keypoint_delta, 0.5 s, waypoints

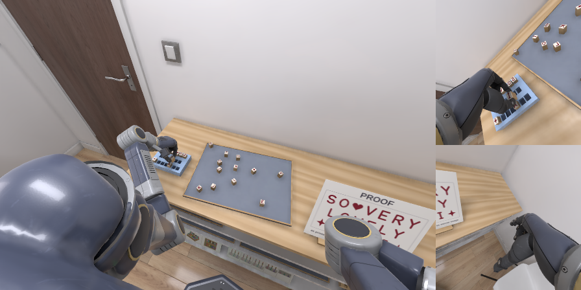R 537 444 -61, 0 100 0, 98 0 19, 72, tips 15 -12 123, 15 106 124, 6 44 75, -10 40 66, -22 39 60. L -202 613 493, 0 100 0, -51 0 -86, 5, tips 15 -32 125, 15 -60 126, 6 -44 65, -10 -42 57, -22 -41 52. Base. Head 32 47. Camera 701, 0 73 68, 100 0 0

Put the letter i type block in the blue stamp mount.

R500500500505501500496500499t500500500i500500500m500500500r500500500l500501501 L427509520504500503493500496t501490498i501509498m500500500r500500500l501501501 B500499500 E497500
